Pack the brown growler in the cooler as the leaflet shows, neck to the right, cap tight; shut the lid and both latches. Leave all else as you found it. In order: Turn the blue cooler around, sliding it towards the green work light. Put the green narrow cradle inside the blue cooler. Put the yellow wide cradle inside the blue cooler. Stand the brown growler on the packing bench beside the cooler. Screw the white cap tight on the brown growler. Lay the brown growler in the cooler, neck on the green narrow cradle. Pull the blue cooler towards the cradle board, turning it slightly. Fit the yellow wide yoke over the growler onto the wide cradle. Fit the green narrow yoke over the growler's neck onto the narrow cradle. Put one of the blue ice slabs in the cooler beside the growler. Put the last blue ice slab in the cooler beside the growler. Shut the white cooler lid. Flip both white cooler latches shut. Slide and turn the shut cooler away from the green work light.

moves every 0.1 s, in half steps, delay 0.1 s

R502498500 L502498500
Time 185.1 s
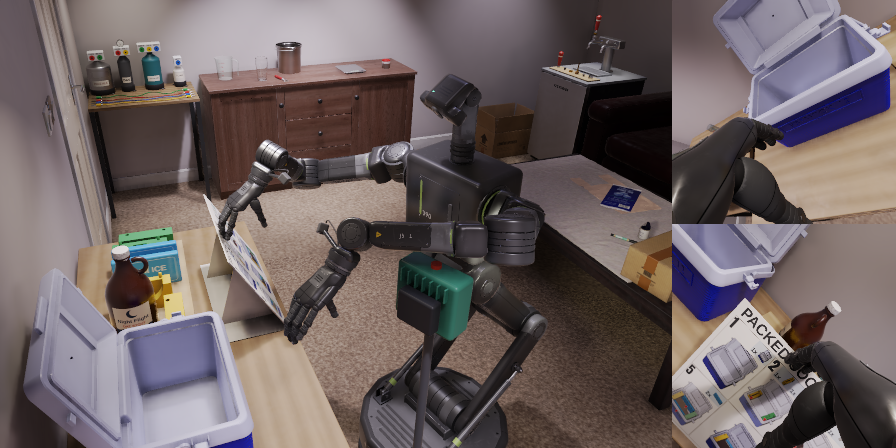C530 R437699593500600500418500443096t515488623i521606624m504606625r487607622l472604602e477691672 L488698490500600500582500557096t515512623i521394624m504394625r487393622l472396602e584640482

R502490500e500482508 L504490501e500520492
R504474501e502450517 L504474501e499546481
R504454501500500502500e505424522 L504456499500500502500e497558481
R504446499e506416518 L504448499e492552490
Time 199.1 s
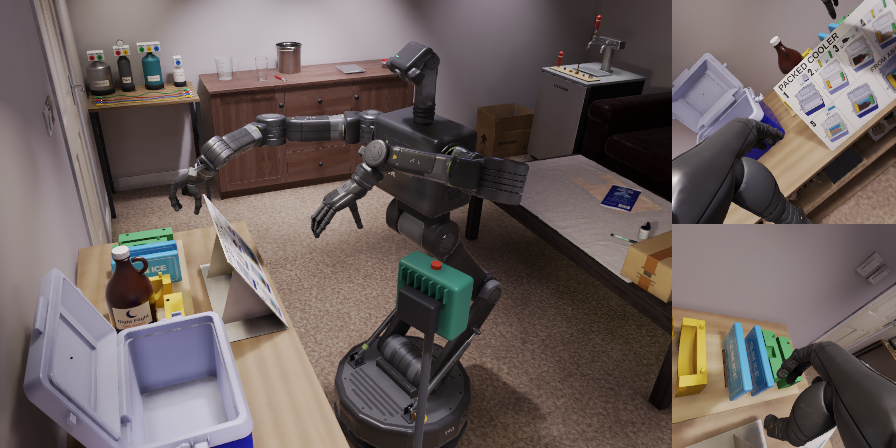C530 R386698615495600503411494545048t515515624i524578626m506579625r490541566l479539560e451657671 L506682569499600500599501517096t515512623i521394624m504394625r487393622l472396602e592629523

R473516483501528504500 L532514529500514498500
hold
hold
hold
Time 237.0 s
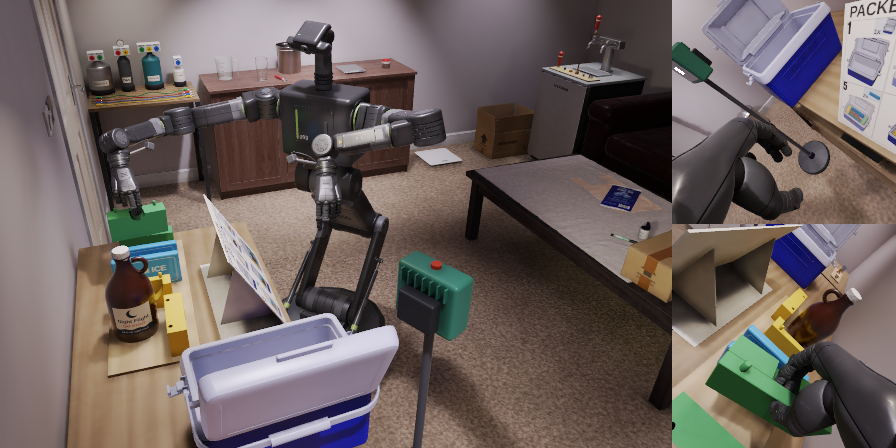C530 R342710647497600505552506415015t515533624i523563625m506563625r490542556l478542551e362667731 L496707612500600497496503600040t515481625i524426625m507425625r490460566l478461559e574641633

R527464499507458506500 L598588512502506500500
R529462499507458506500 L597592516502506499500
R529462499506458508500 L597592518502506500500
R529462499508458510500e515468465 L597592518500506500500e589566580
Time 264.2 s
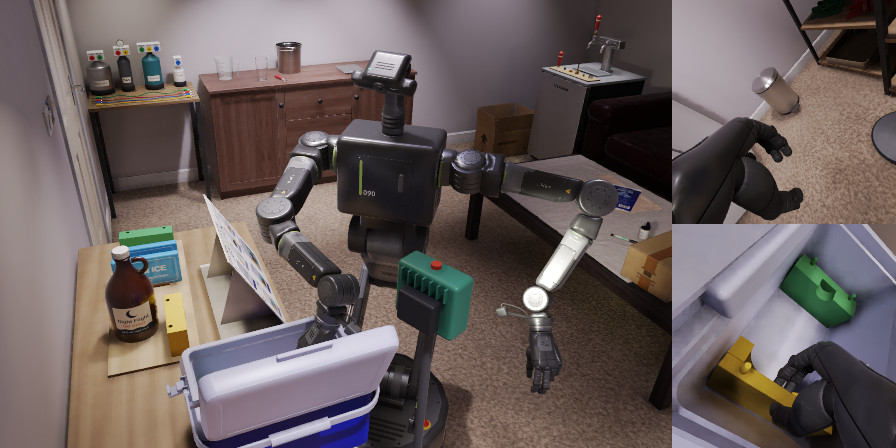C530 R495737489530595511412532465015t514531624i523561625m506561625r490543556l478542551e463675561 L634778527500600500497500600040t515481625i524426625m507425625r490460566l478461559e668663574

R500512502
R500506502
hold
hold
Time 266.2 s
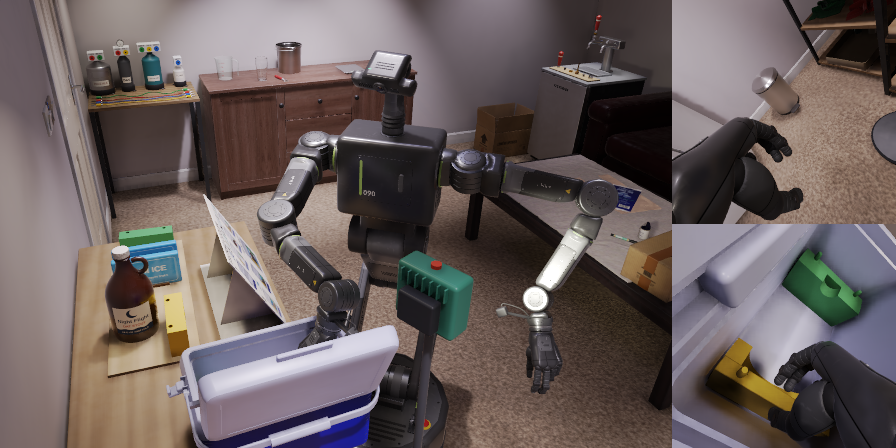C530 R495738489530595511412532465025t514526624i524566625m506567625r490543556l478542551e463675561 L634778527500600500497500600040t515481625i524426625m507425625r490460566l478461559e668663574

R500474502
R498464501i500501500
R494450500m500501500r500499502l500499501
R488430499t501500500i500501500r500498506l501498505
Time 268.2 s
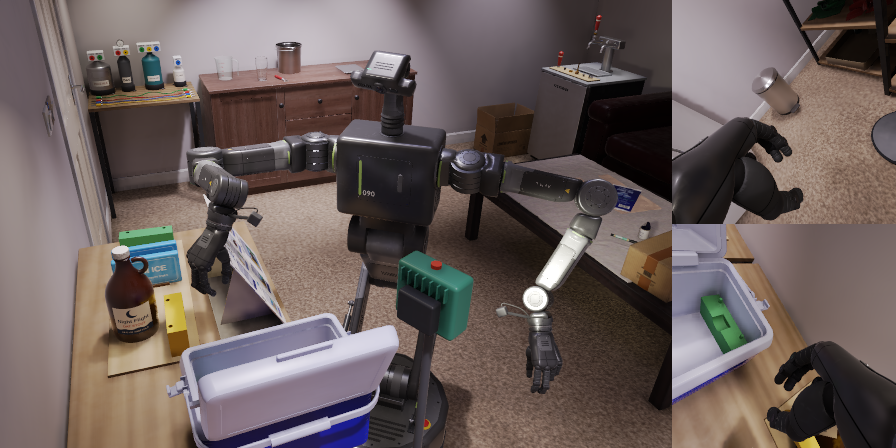C530 R423691522509599510440514421028t515525624i524568625m506568625r490540566l478539559e410655608 L634778527500600500497500600040t515481625i524426625m507425625r490460566l478461559e668663574

R383480564494476507500e469500601
R385480564493476504500e476498595
R383480564493476504500e484500589
R383482564493474504500
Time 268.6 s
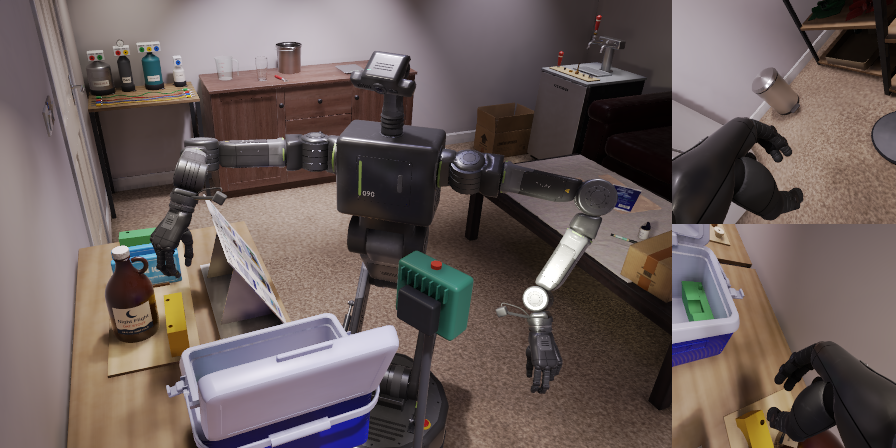C530 R402688533505600507452509413028t515525624i524568625m506568625r490540566l478539559e404655628 L634778527500600500497500600040t515481625i524426625m507425625r490460566l478461559e668664575

R384480562490472506500
R395486556491472504500
R412484548491472504500
R440488533493478504500
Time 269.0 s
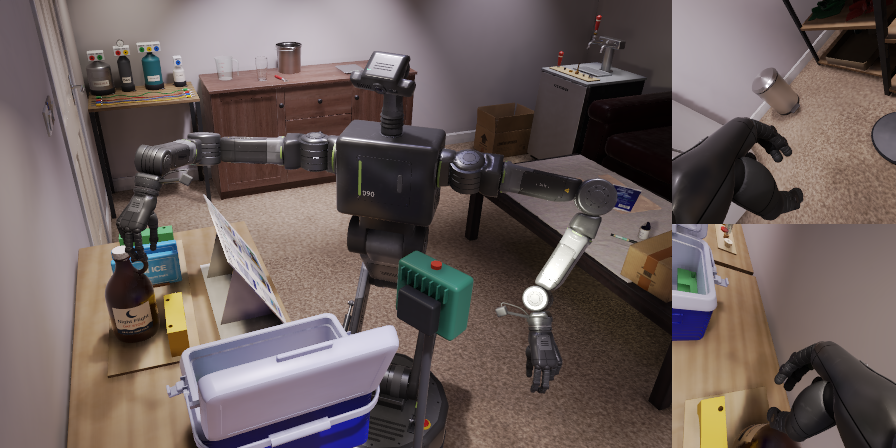C530 R381684545501600501470501405028t515525624i524568625m506568625r490540566l478539559e403656640 L634778527500600500497500600040t515481625i524426625m507425625r490460566l478461559e668663574

R472494514497488503500
hold
hold
R500500498
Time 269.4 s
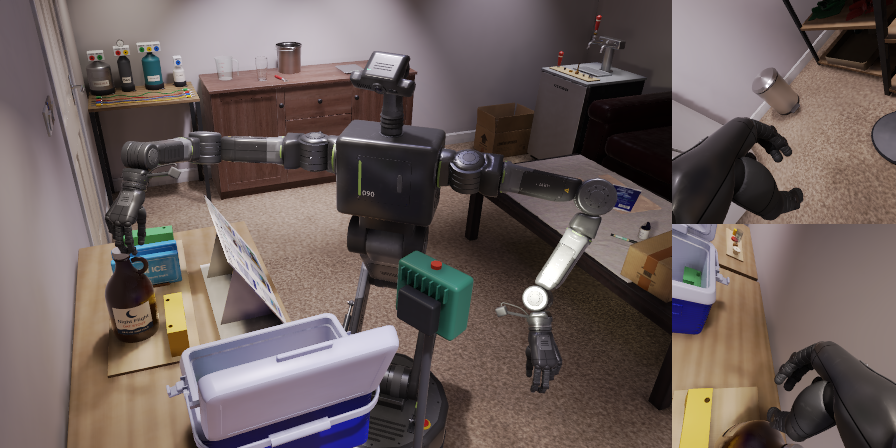C530 R377683547500600500475500403028t515525624i524568625m506568625r490540566l478539559e404656641 L634778527500600500497500600040t515481625i524426625m507425625r490460566l478461559e668663574

B500499500
R500500500 B496492501
B489478501
B482464502
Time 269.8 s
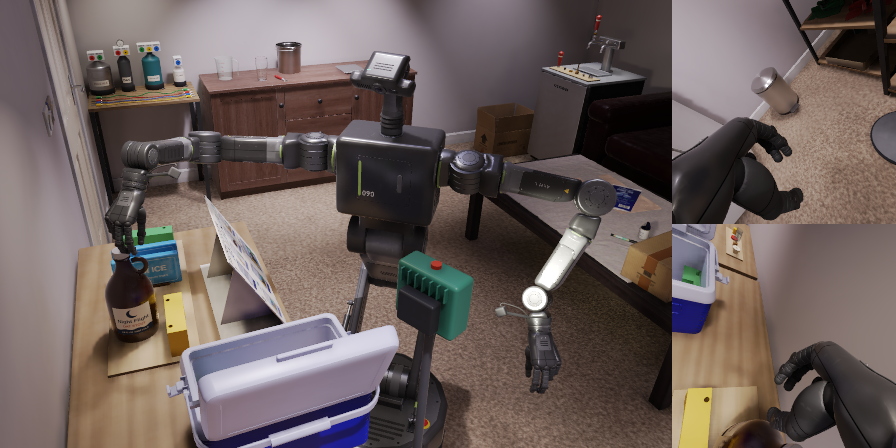C530 R374683549499600500475500403028t515525624i524568625m506568625r490540566l478539559e401656644 L631779531499600501497499600040t515481625i524426625m507425625r490460566l478461559e665663577

B478455502
B478455503
B481462502
B488477501
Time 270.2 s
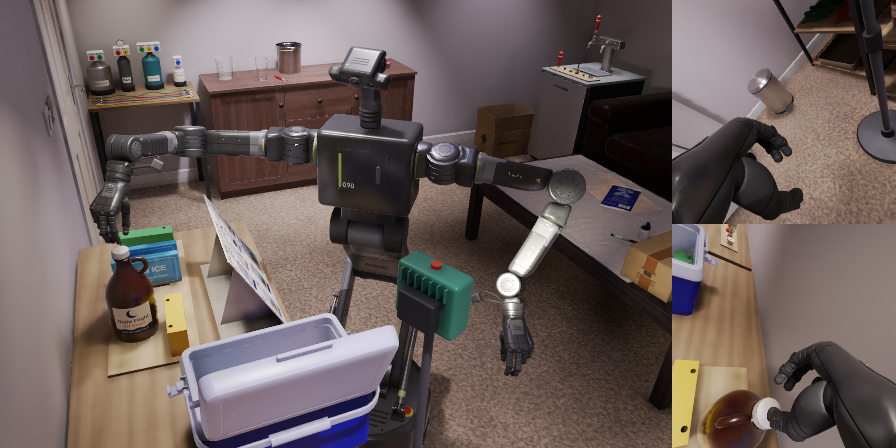C530 R359684563500600499476499403028t515525624i524568625m506568625r490540566l478539559e386657657 L616777546500600499496501600040t515481625i524426625m507425625r490460566l478461559e651663592

hold
hold
hold
hold
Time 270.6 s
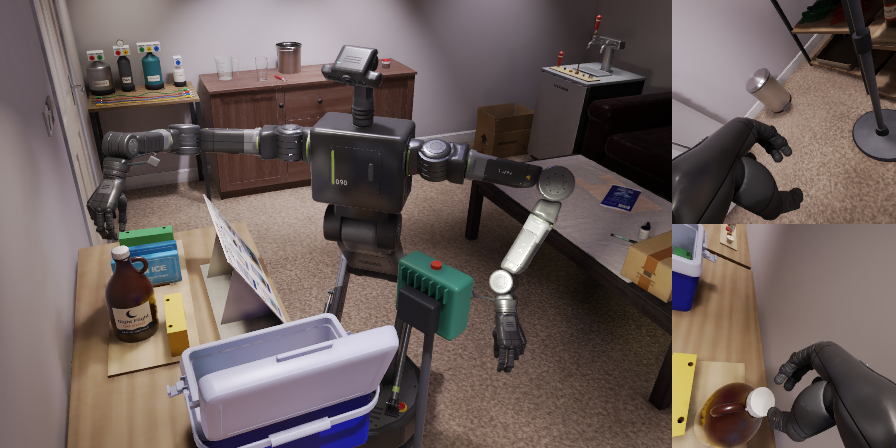C530 R361683562499600500476500403028t515525624i524568625m506568625r490540566l478539559e385656658 L617779545500600500496500600040t515481625i524426625m507425625r490460566l478461559e650663593

hold
hold
hold
hold
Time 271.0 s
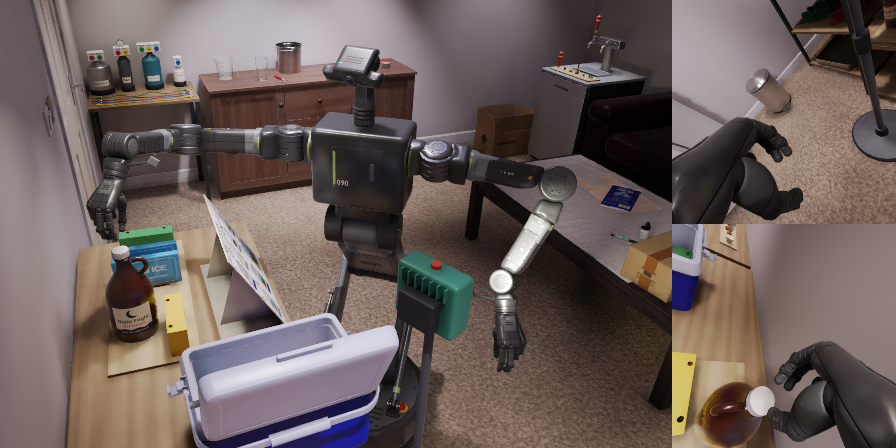C530 R359684564500600500476500403028t515525624i524568625m506568625r490540566l478539559e385656659 L616777547500600500496500600040t515481625i524426625m507425625r490460566l478461559e650663594

hold
hold
R500506498t500499500i500502500m500502500
R499514498t500493500i500507500m500508500
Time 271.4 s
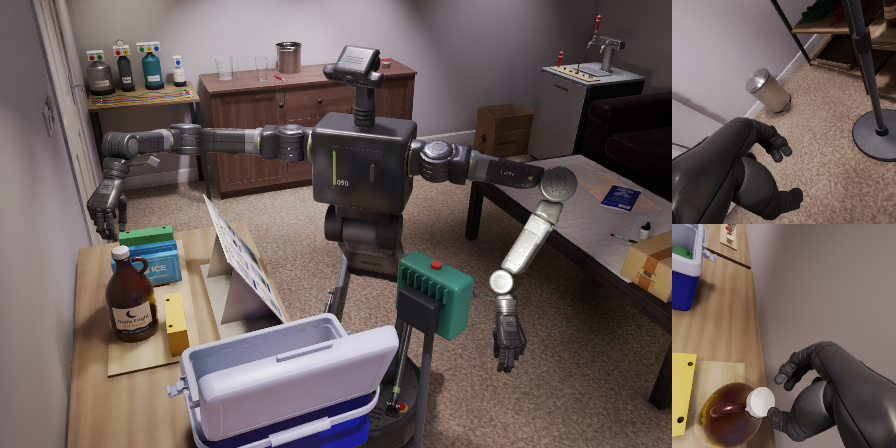C530 R359684563500600500476500403028t515525624i524568625m506568625r490540566l478539559e385657659 L616778546500600500496500600040t515481625i524426625m507425625r490460566l478461559e650663594

R499522498t500488500i500513500m500513500
R501524496t500488500i500512500m500512500
R501526496
R501528496
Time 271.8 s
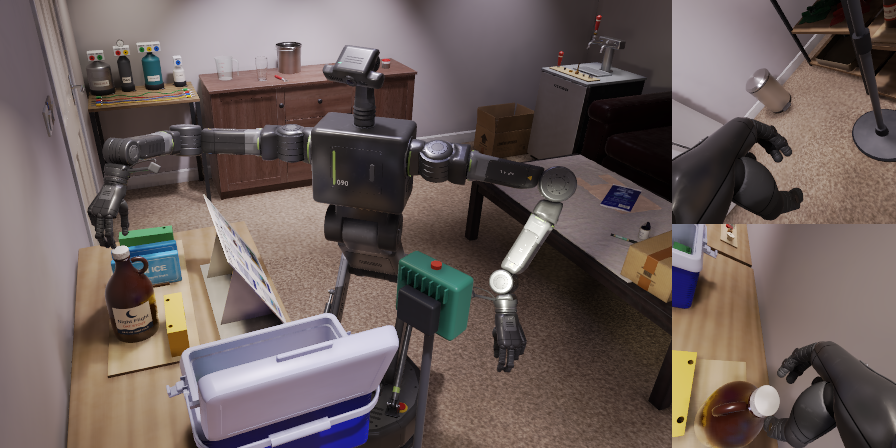C530 R359689563500600500476500403054t515513624i524582626m506582626r490540566l478539559e385658659 L616778546500600500496500600040t515481625i524426625m507425625r490460566l478461559e650663594

R501530496
R500532498
R500534498
R500536500
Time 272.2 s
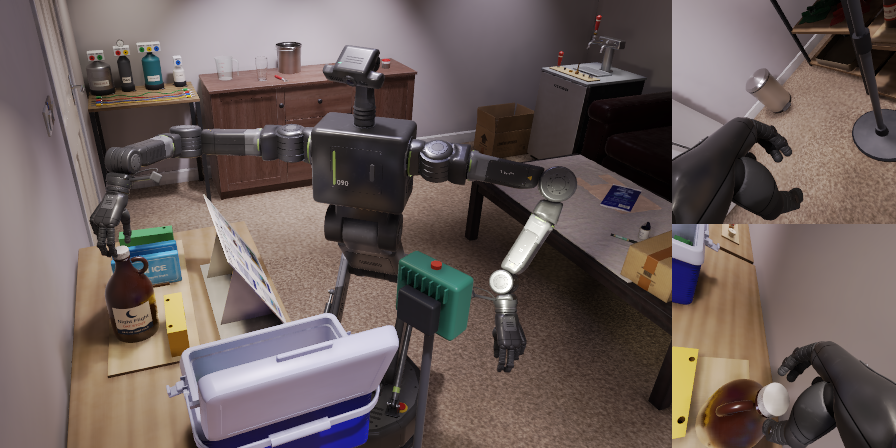C530 R360695563500600500476500403056t515511624i524582626m506582625r490540566l478539559e385659660 L616778546500600500496500600040t515481625i524426625m507425625r490460566l478461559e650663594

R500534500
R498526500
R500514498
hold
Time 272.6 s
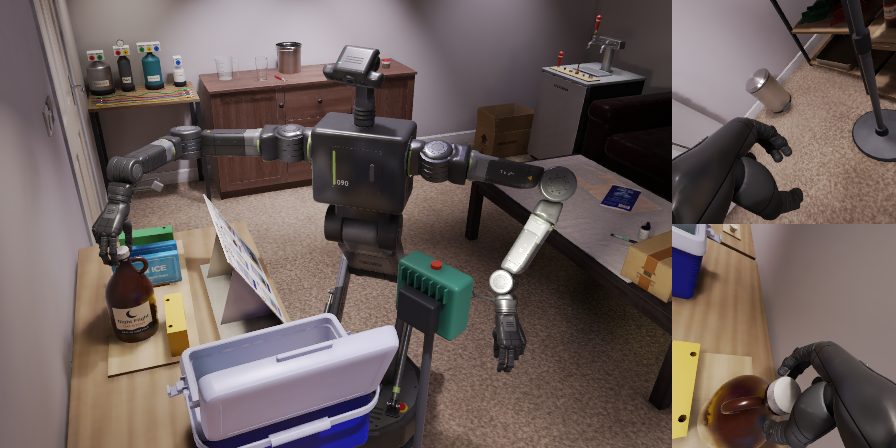C530 R359701563500600500476500403056t515511624i524582626m506582625r490540566l478539559e385660661 L616778546500600500496500600040t515481625i524426625m507425625r490460566l478461559e650663594

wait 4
R500500498
R501500496
hold
hold
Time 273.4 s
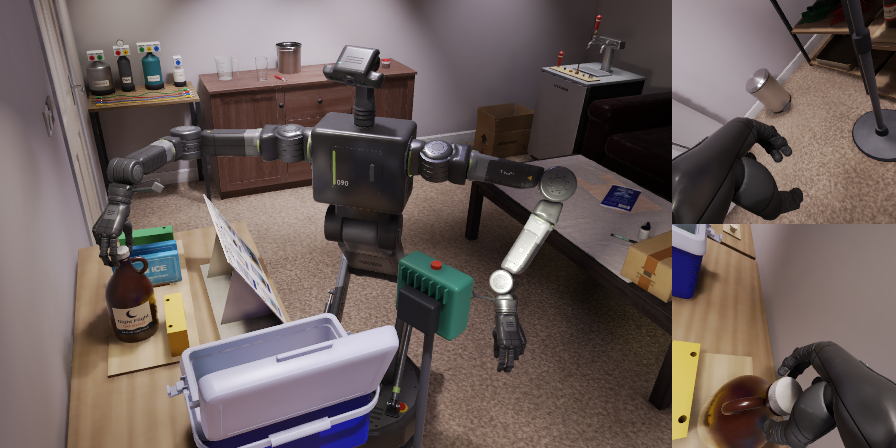C530 R360701562500600500476500403056t515511624i524582626m506582625r490540566l478539559e385660660 L616778546500600500496500600040t515481625i524426625m507425625r490460566l478461559e650663594

hold
Rt500507500i500495500m500494500
Rt500512500i500489500m500489500
Rt500512500i500488500m500488500
Rt500511500i500488500m500488500
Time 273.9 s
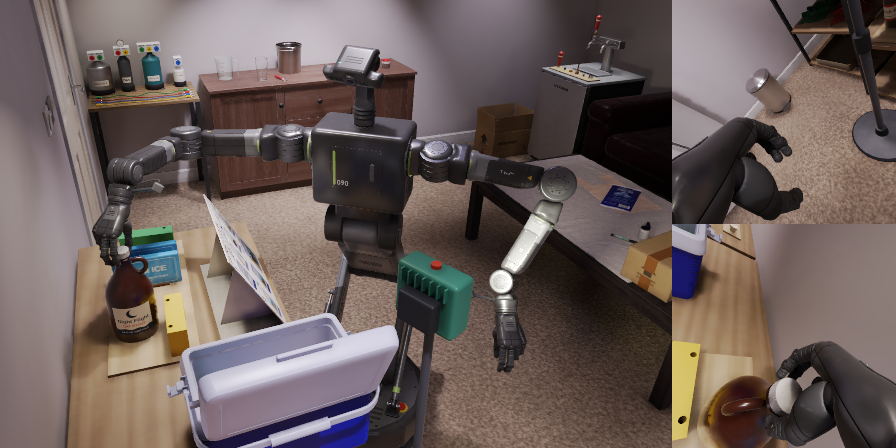C530 R360701562500600500476500403035t515521625i524571626m506571626r490540566l478539559e385660660 L616778546500600500496500600040t515481625i524426625m507425625r490460566l478461559e650663594

Rt500499500i500496500m500497500
Rt501506498i500499499m500499498r500500499
Rt502519495i499495498m500494496r500500497l501501498
Rt503531490i498488496m500488495
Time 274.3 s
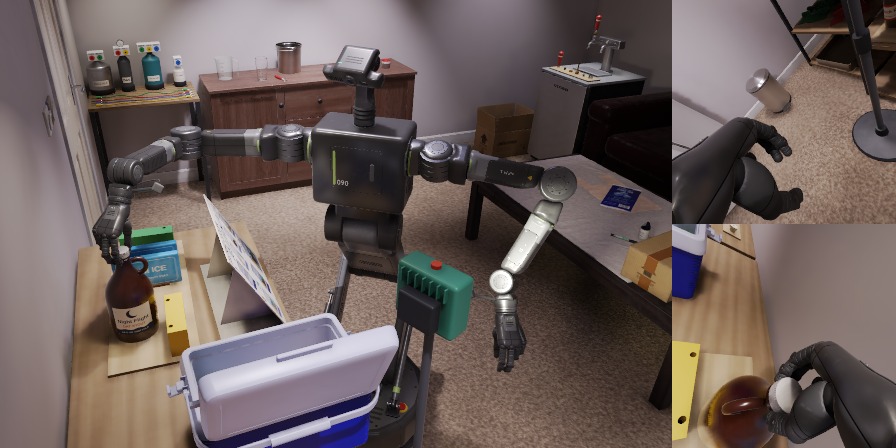C530 R360701562500600500476500403031t515523624i524568625m506569624r490540565l479539559e385660660 L616778546500600500496500600040t515481625i524426625m507425625r490460566l478461559e650663594

R500498498r500500497l501500497
Rt502530490i498485496m499485495r500500497l500500498
Rl500500498
Rr500500497l500500498
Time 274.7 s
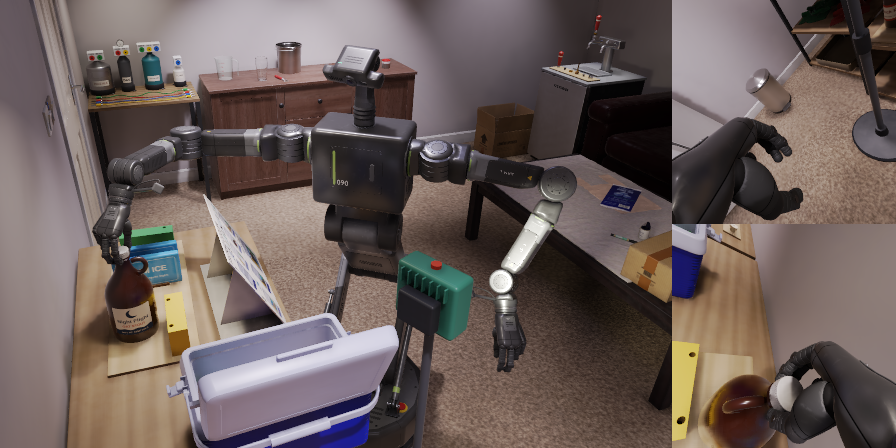C530 R360701562500600499476499403028t515524624i523567625m506568624r490540561l479540555e385660661 L616778546500600500496500600040t515481625i524426625m507425625r490460566l478461559e650663594

Rt502523493i499490497m500489497l500501498
Rt502524493r500501497l500501498
R500496498t502528491i499488496m500487496l500501498
R500492498t503531490i499486496m500486495l500501498
R500486498r499501499l500501498
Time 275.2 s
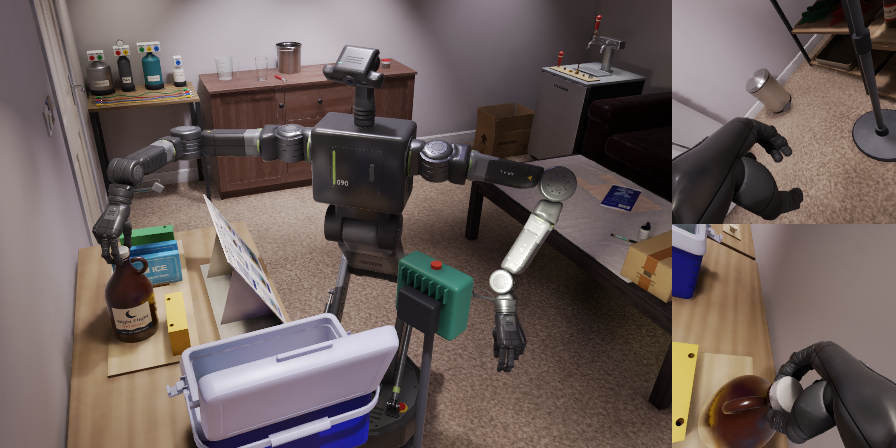C530 R360701562500600499476499403028t515524624i523567625m506568625r491541558l478541553e385660661 L616778546500600500496500600040t515481625i524426625m507425625r490460566l478461559e650663594

R501478496r499501499
R501472496t502530489
R501466496
R502462499t503531489r500502499
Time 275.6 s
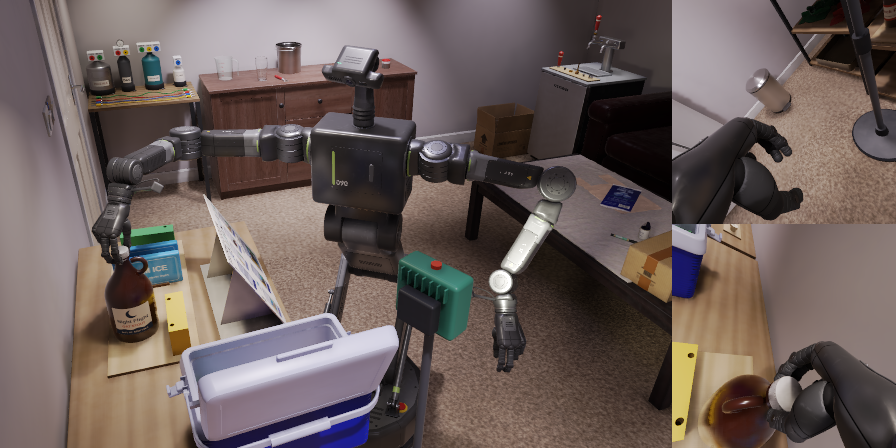C530 R359701562500600500476500403029t516524624i524567625m506569625r490541557l478542551e385660660 L616778546500600500496500600040t515481625i524426625m507425625r490460566l478461559e650663594

R504458499
R506458500
hold
R506454500
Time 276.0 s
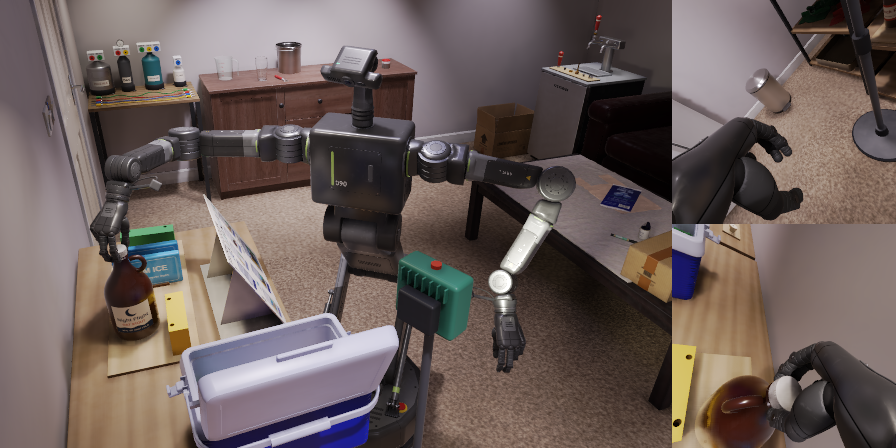C530 R359698562500600500476500403029t516525624i525568625m506570626r490543556l478542551e385659660 L616778546500600500496500600040t515481625i524426625m507425625r490460566l478461559e650663594

hold
hold
R507476496
R508476484
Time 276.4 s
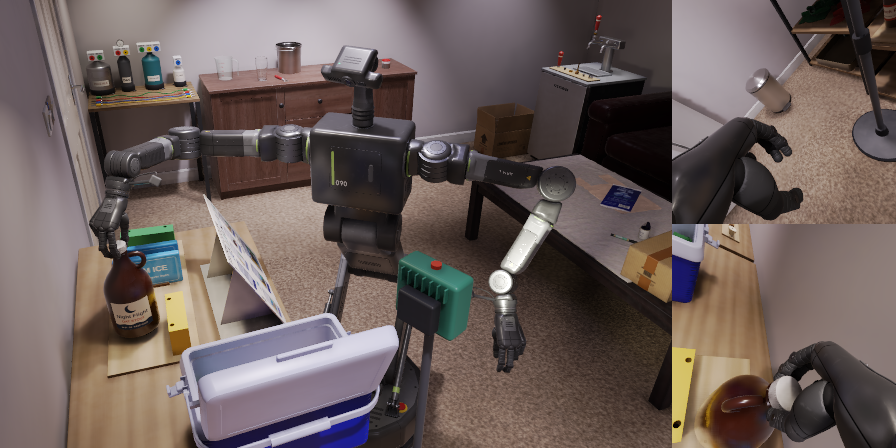C530 R359696562500600500476500403029t516525624i525568626m506570626r490543556l478542551e385659659 L616778546500600500496500600040t515481625i524426625m507425625r490460566l478461559e650663594

R511474464500498500500
R516472444
R520470429e504492433
R522470421e508490426
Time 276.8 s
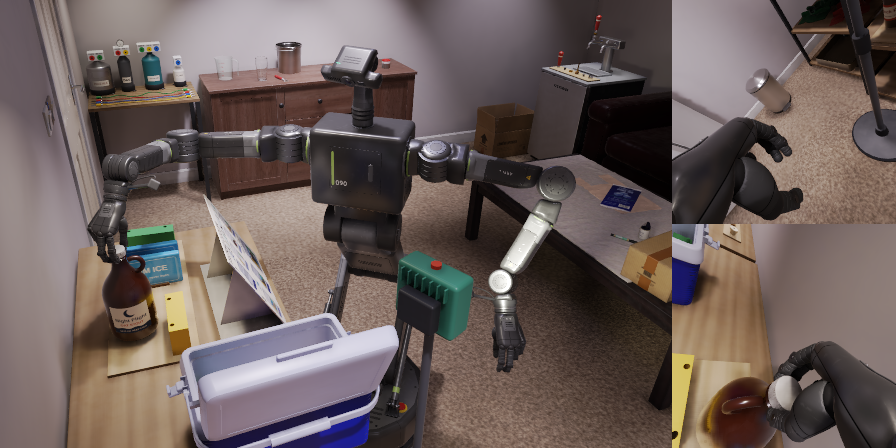C530 R361696552500600501477502403029t516525624i525568626m506570626r490543556l478542551e385659649 L616778546500600500496500600040t515481625i524426625m507425625r490460566l478461559e650663594

R525470418e512488420
R530470421
R533470424
R535468426
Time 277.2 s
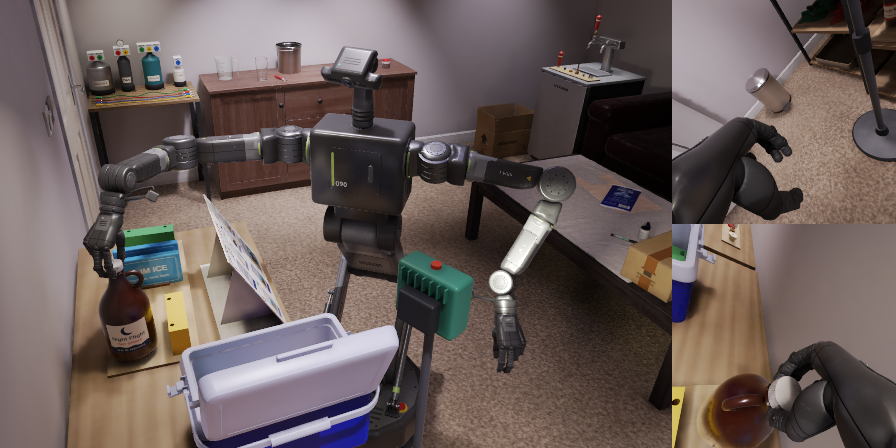C530 R366696535500600501477501403029t516525624i525568626m506570626r490543556l478542551e388659634 L616778546500600500496500600040t515481625i524426625m507425625r490460566l478461559e650664595

R539470427
R542472430498498501500t502529489i497485495
R551472434
R558470442
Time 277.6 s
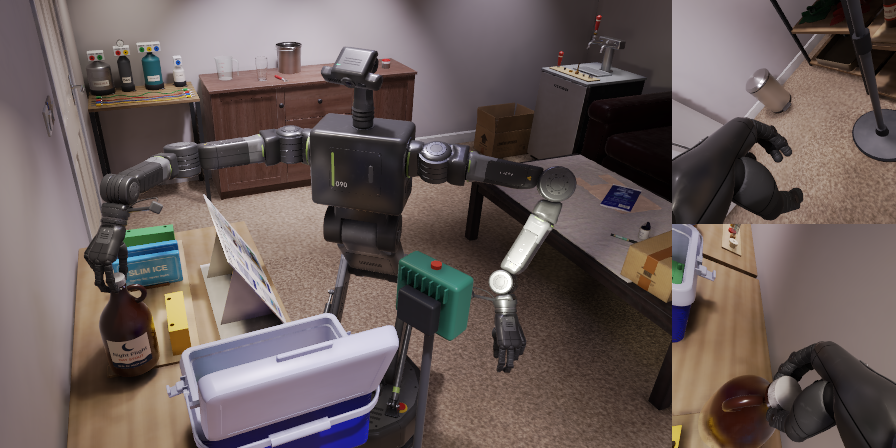C530 R372696522500600501477501403029t516525624i525568626m506570626r490543556l478542551e394658620 L616778546500600500496500600040t515481625i524426625m507425625r490460566l478461559e650664595

R567470453
R576468461
R581470475e516484475
R582470483e513484483
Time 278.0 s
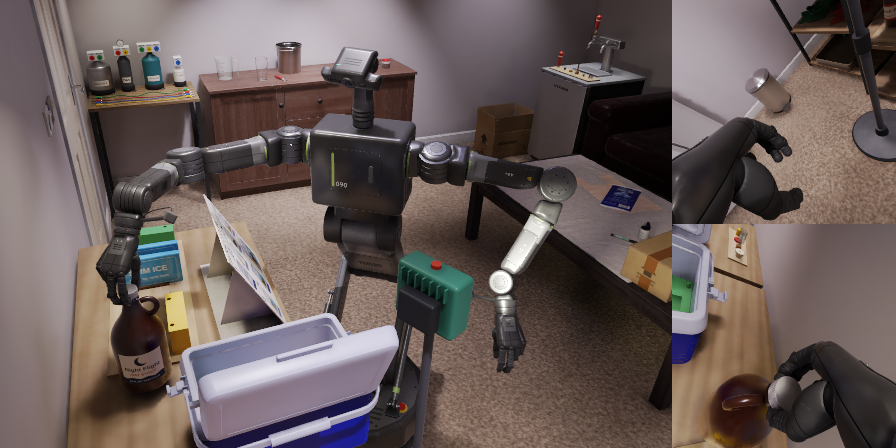C530 R385696512500600501478501403029t516525624i524569626m506570626r490543556l478542551e397658613 L616778546500600500496500600040t515481625i524426625m507425625r490460566l478461559e650663595

R581472499e504484493
R580474512498498500500
R579472524
R579468530
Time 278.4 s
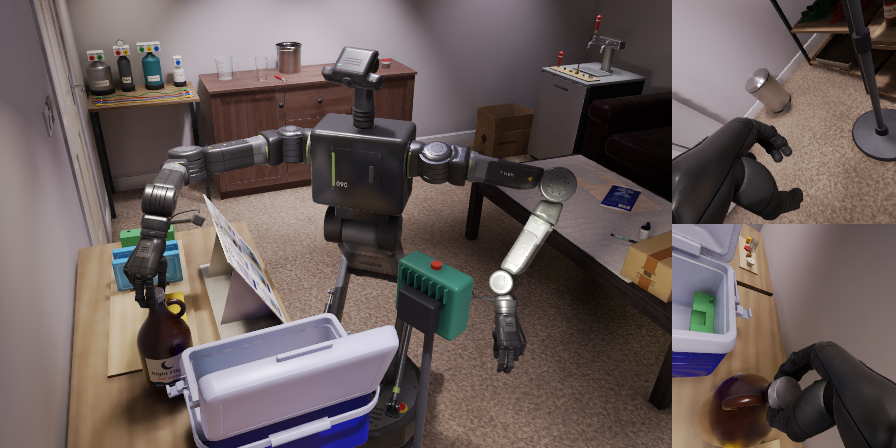C530 R401696512500600501478501402030t516524624i524569626m506570626r490543556l478542551e397657614 L616778546500600500496500600040t515481625i524426625m507425625r490460566l478461559e650664595

R580470534
R581474532
R577474530
R575476529
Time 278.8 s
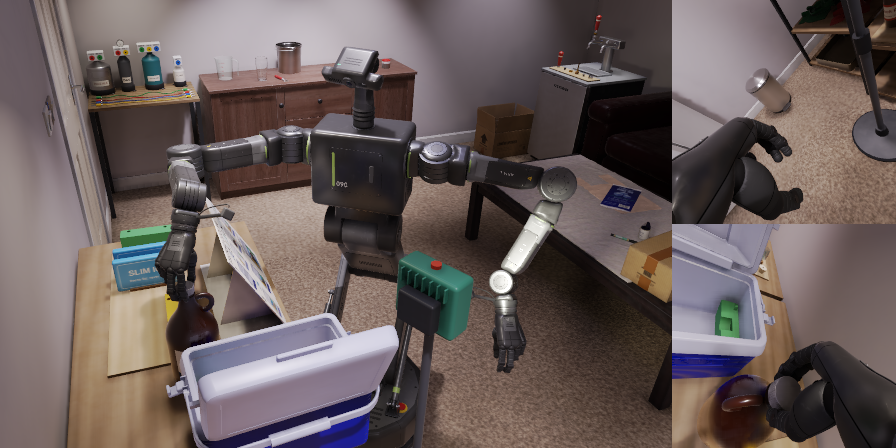C530 R417696518500600501478501402029t516525624i524569626m506570626r490543556l478542551e395657616 L616778546500600500496500600040t515481625i524426625m507425625r490460566l478461559e650664595

R573478531498498500500e503490497
R570480532e503492497
R568480532e503492495
R570482532e507494487
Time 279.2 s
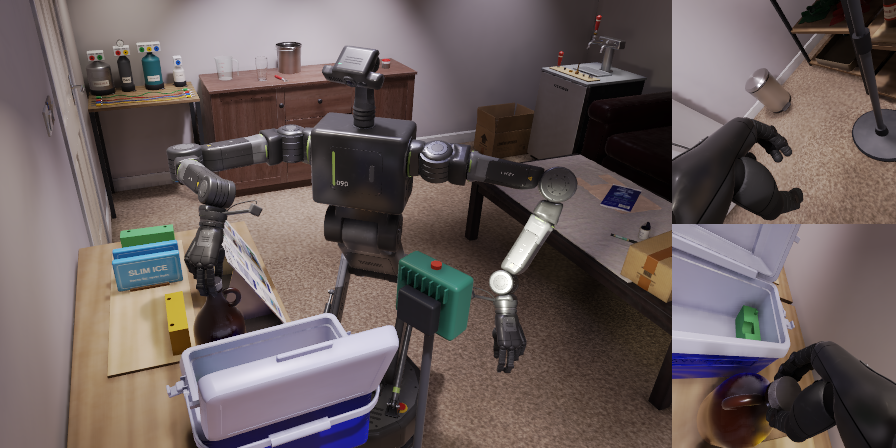C530 R434697525500600500479500402030t516524624i524569626m506570626r490543556l478542551e396657616 L616778546500600500496500600040t515481625i524426625m507425625r490460566l478461559e650663594

R570482532e508496485
R569480530e511492482
R561482528e511494482
R549482520t502531489m500484493e507492487
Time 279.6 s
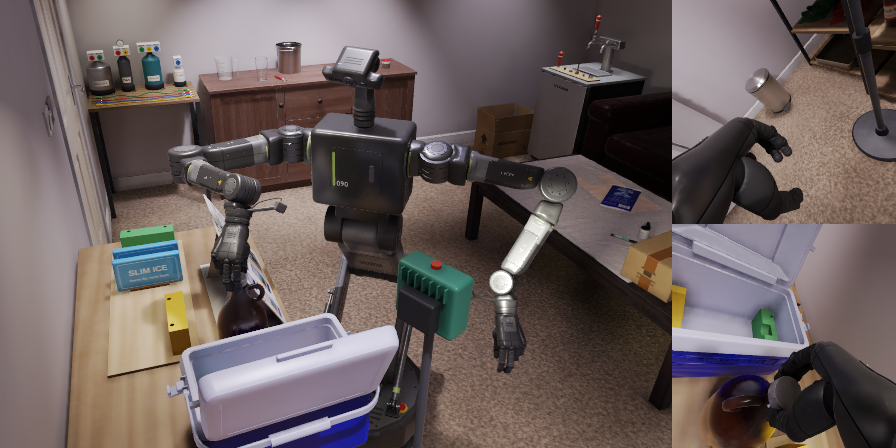C530 R446698530500600501479501402030t516524624i524569626m506570626r490543556l478542551e398657613 L616778546500600500496500600040t515481625i524426625m507425625r490460566l478461559e650663594

R528488513e504496493
R511492507e500498498
R499494504e500500500
R498494501e500500500
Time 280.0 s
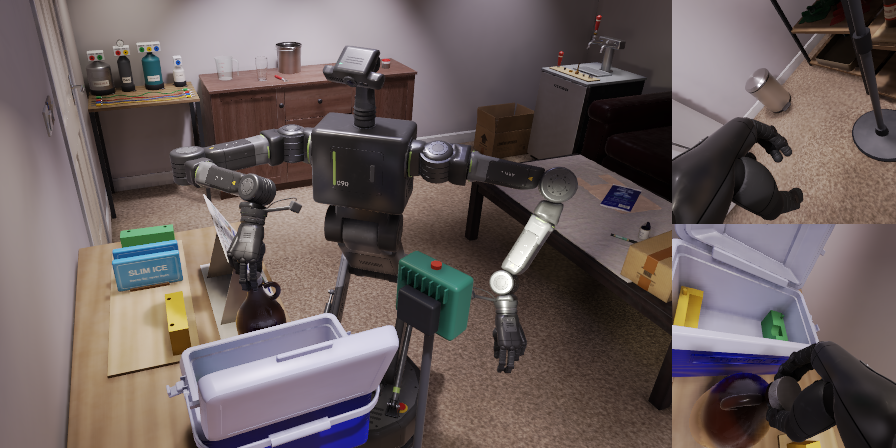C530 R451701532500600501479501402030t516524624i524569626m506570626r490543556l478542551e398658611 L616778546500600500496500600040t515481625i524426625m507425625r490460566l478461559e650663594

R498492501e500500500
R499492504e500500500
R503492505e500500500
R503496505e500500500
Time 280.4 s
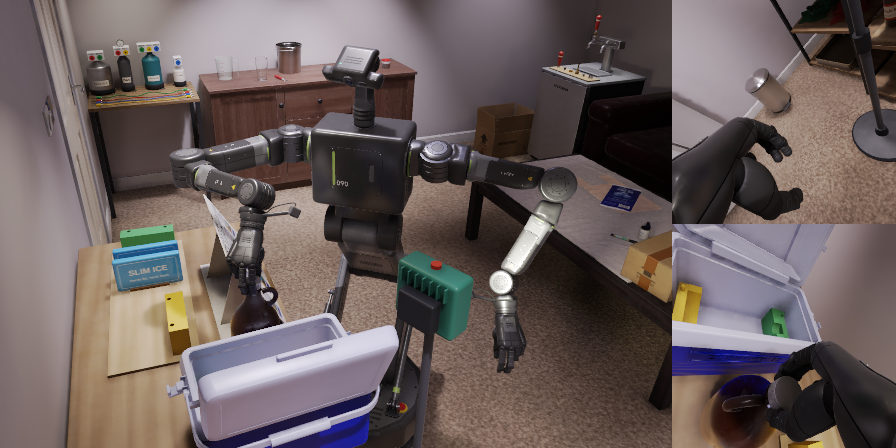C530 R450703532500600500479500402029t516524624i524568625m506570626r490543556l478542551e398659612 L616778546500600500496500600040t515481625i524426625m507425625r490460566l478461559e650663594

R503498503e500500498
Re500500498
Re500500498
R505498505e500500500
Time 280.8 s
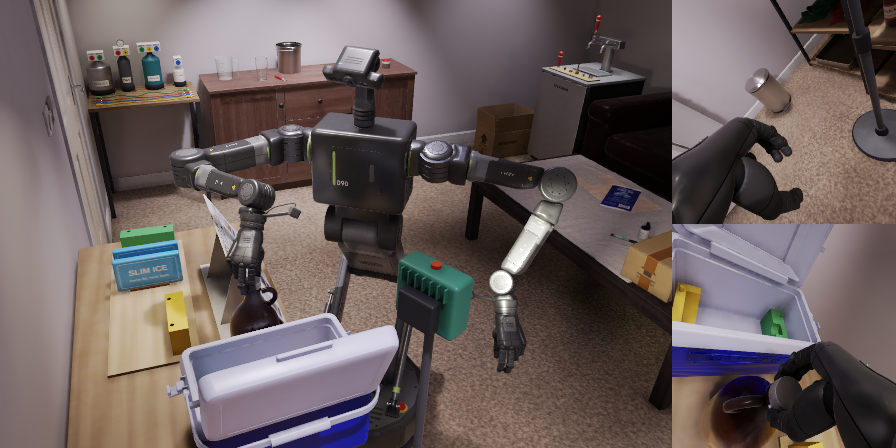C530 R450703532500600499479499402029t515525624i524568625m506569625r490543556l478542551e398659612 L616778546500600500496500600040t515481625i524426625m507425625r490460566l478461559e650663594

Re500500500
Re500500500
Re500500498
Re500500498
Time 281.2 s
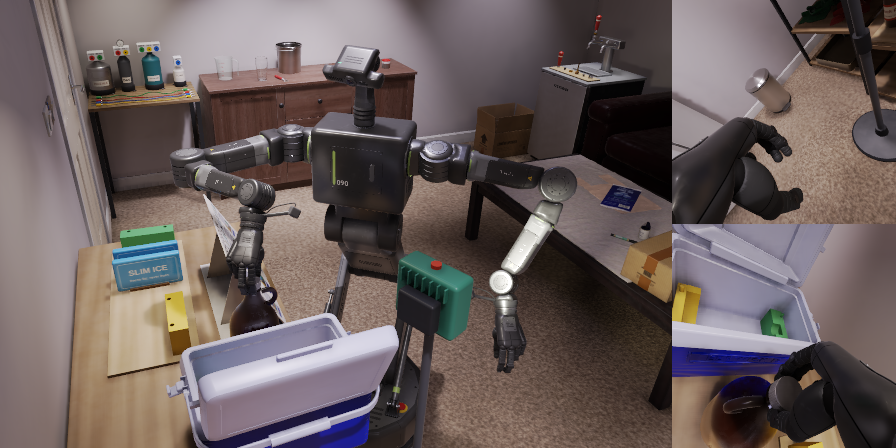C530 R450703532500600499479499402029t515525624i524568625m506569625r490543556l478542551e398659612 L616778546500600500496500600040t515481625i524426625m507425625r490460566l478461559e650663594

Re500500500
Re500498500
hold
hold
